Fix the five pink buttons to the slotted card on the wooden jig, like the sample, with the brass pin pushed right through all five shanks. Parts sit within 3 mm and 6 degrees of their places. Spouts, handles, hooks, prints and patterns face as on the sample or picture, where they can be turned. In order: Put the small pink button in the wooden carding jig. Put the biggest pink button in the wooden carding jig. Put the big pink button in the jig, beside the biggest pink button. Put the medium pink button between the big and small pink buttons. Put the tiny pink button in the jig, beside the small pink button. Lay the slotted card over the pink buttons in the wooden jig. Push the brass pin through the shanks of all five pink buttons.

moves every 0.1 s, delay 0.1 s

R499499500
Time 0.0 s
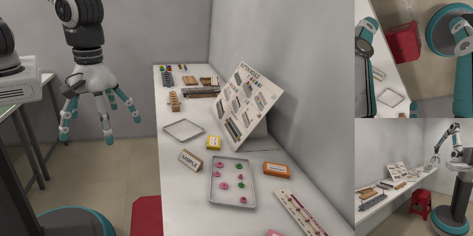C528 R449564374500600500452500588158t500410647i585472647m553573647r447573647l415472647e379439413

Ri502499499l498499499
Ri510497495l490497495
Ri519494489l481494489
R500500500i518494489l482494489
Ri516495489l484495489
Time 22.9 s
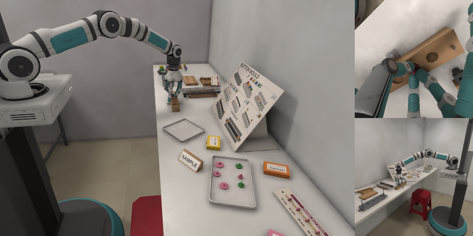C528 R491624562500600500599500511008t500487646i605466635m507509647r493509647l395466635e424521496

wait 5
Rt500501499m499499499r501499499
Rt500499500m500499500r500499500
Rm500501500r500501500
Rt500499500m501501500r499501500
Rt500499500
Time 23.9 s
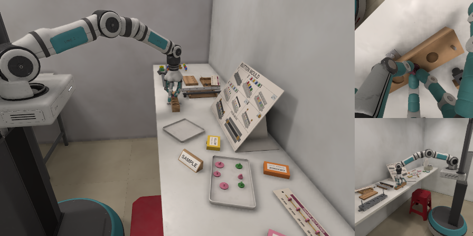C528 R491624562500600500599500511009t500486646i605466635m507509647r493510647l395466635e424521496

Rt500498500m501502500r499502500
Rt500495500m504505500r497505500
Rt500494500i504499497m505508500r495508500l496499497
Ri505498496m504506500r496506500l495498496
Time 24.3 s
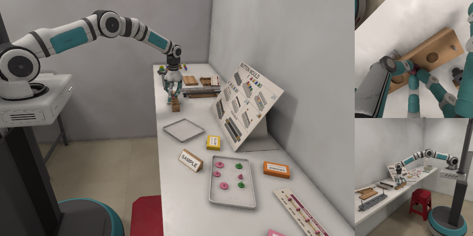C528 R491624562500600500599500511014t500484646i605466635m508511647r492511647l395466635e424521496

hold
Ri504499497r499501500l496499497
Ri503499498l497499498
hold
hold
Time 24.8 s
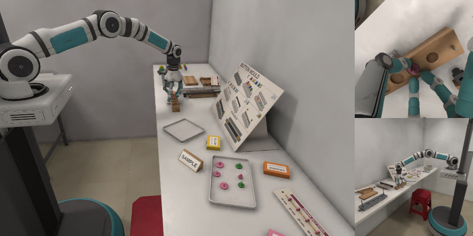C528 R491624562500600500599500511026t500479646i612464630m512517646r488517646l388464630e424521496

R499495498
R499490498
R500485496
R501483492
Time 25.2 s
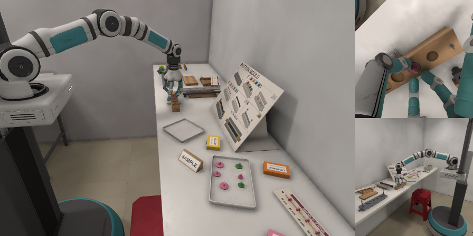C528 R491622562500600500599500511026t500479646i612463630m512517647r488517646l388463630e423518495

R504483484500499500500
R508485473
R513488462500498500500
R515491454500497500500
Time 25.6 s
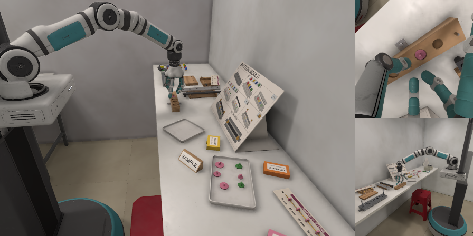C528 R493616555500600500599500512026t500479646i612463630m512517647r488517646l388463630e424512492

R516493449500497500500
R517495448500497500500
R517497448500496500500
R517498448500495500500
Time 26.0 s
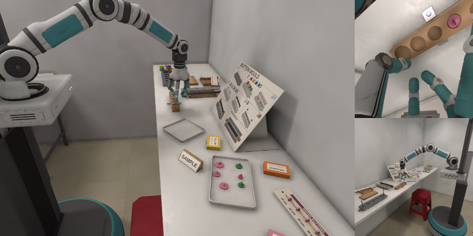C528 R500614535500600500599500517026t500479646i612463630m512517647r488517646l388463630e426503482

R517498447500494500500
R517498447500494500500
R517498447499494500500
R517497448499494500500
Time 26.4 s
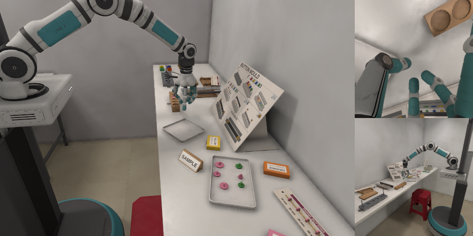C528 R508613510500600501597500526026t500479646i612463630m512517647r488517646l388463630e431498469

R517498448500494500500
R517498448500494500500
R517498448500494499500
R517498448500494499500
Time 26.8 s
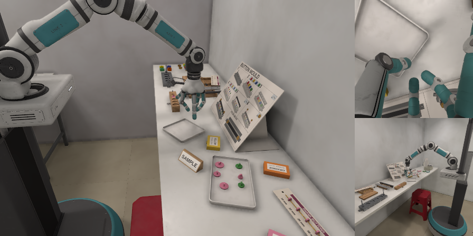C528 R516613488500600501594500535026t500479646i612463630m512517647r488517646l388463630e434497458

R517498447499494500500
R517498447499494500500
R517498448500495500500
R517498448500495500500
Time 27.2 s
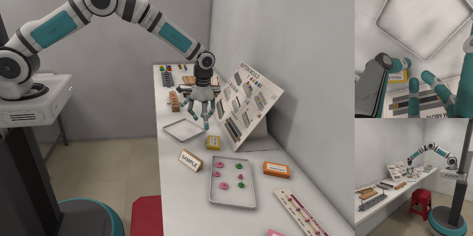C528 R524613465500600500590500543026t500479646i612463630m512517647r488517646l388463630e437499448

R517498448500495500500
R517498448500495500500
R517499448500496499500
R517498448499497499500
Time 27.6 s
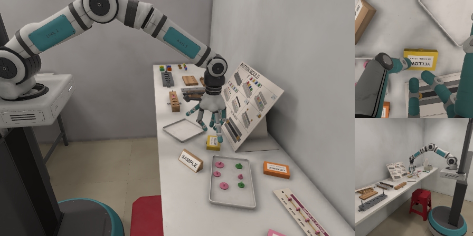C528 R530612446499600501587500549026t500479646i612463630m512517647r488517646l388463630e440502440

R515498451499497500500
R514498456
R512499463500499500500
R509499470500499499500
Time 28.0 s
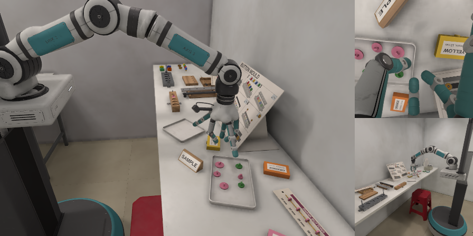C528 R537612425499600500585500553026t500479646i612463630m512517647r488517646l388463630e444509431

R505499481
R502498492
hold
R499499500
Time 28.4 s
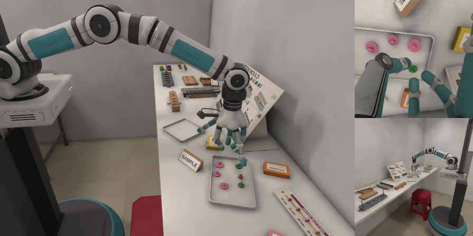C528 R541612416500600501585500553026t500479646i612463630m512517647r488517646l388463630e445514427

hold
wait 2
R499499501
hold
hold
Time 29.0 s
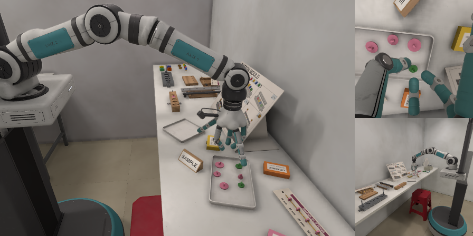C528 R541612416500600500585500553026t500479646i612463630m512517647r488517646l388463630e445513427

hold
R495506500
R491514501
R490520501
R492522501
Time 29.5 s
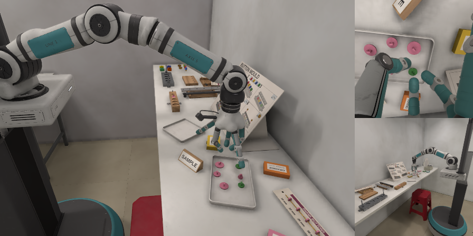C528 R539615417500600500585500553026t500479646i612463630m512517647r488517646l388463630e445513427

R494523501
R496521501
R497519500
R498516500
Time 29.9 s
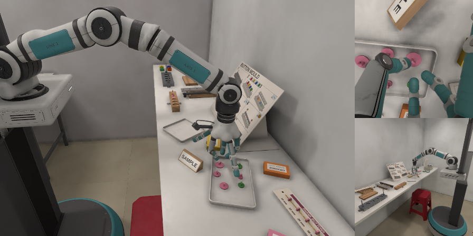C528 R537626417500600500585500553026t500479646i612463630m512517647r488517646l388463630e446517427

R499512500
R500510500
hold
hold
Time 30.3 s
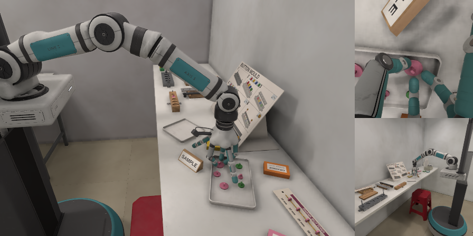C528 R537631417500600500585500553026t500479646i612463630m512517647r488517646l388463630e447520427

hold
hold
Rt500503500m498497500r502497500
Rt500505500m497496500r503496500
Rm497496500
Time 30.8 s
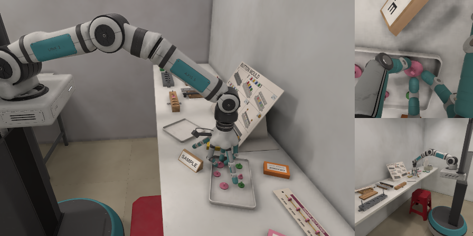C528 R537631417500600500585500553023t500481646i612463630m511516647r489516647l388463630e447520427

Rt500505500m497496500r503496500
R499500500t500501500m499499500r501499500
Rt500504498i499500501m498497498r502497498l501500501
Rt500504497i496501503m497496497r502496497l504501503
Ri495502505l505502505
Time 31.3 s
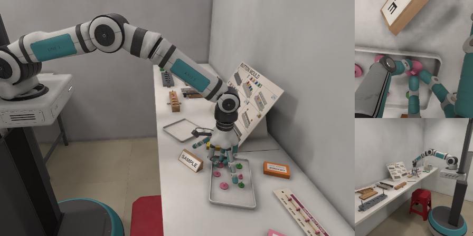C528 R537631417500600500585500553018t500483647i611464631m510514647r490514647l389464631e447520427

Ri495502505l505502505
Ri494502505l506502505
Ri497501503l503501503
hold
